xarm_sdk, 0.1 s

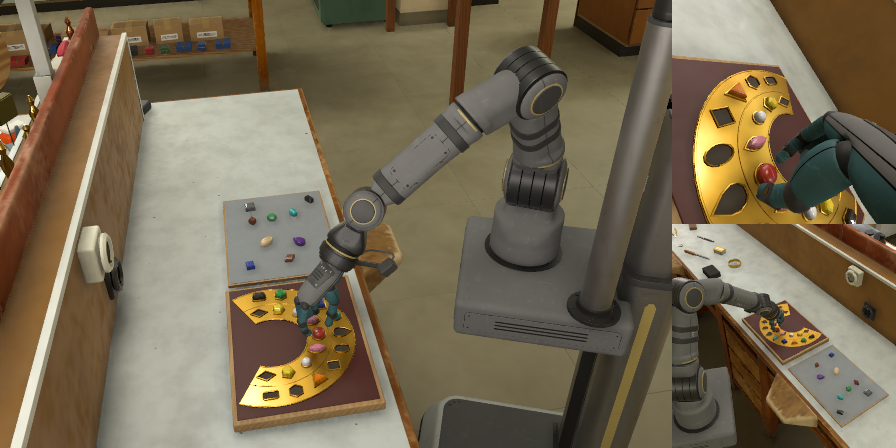R 392 327 37, -1 -2 -100, 70 71 -2, 16, tips 13 19 104, 13 58 105, 5 37 56. Base. Camera 155 1106 808, 20 -79 -57, -97 -23 -3
arm.set_servo_cartesian([391.8, 327.1, 36.6, -179.1, 0.5, 135.4])
arm.set_gripper_position(170)
arm.move_thumb(12.9, 18.6, 104.5)
arm.move_index(12.9, 58.1, 105.4)
arm.move_middle(5.0, 36.5, 56.3)
base.move(0.0, 0.0, 0.0)

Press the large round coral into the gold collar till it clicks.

arm.set_servo_cartesian([382.8, 316.6, 45.7, -175.1, 0.1, 135.4])
arm.set_gripper_position(190)
arm.move_thumb(13.0, 17.9, 104.5)
arm.move_index(12.9, 59.8, 105.4)
arm.move_middle(5.0, 36.5, 60.4)
base.move(0.1, -0.1, 0.0)
